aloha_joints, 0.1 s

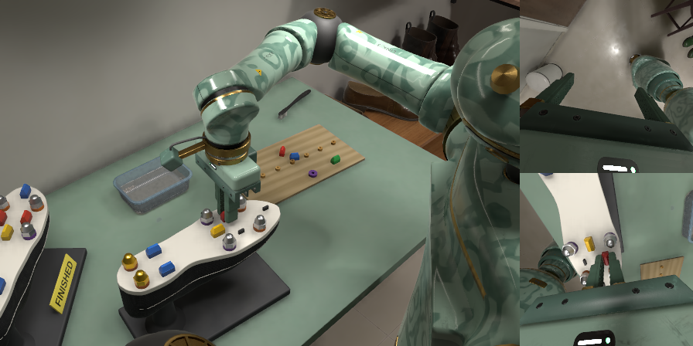R joints 106 33 -87 111 -122 114 -9, 453 -111 182, 1 1 -100, 76 -65 0, 11. L joints 126 13 70 109 24 116 14, 201 580 300, 0 0 -100, 0 -100 0, 110. Torso joints 260. Base. Camera 273 466 787, 16 -74 -66, -97 -23 2
[2.194, 0.221, 1.220, 1.909, 0.416, 2.023, 0.244, 1.00, 1.855, 0.578, -1.516, 1.934, -2.128, 1.998, -0.164, 0.10, 0.260, 0.000, 0.000, 0.000]

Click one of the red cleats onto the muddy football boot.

[2.196, 0.219, 1.219, 1.906, 0.412, 2.026, 0.246, 1.00, 1.842, 0.578, -1.523, 1.932, -2.130, 1.991, -0.162, 0.00, 0.259, 0.000, 0.000, 0.000]
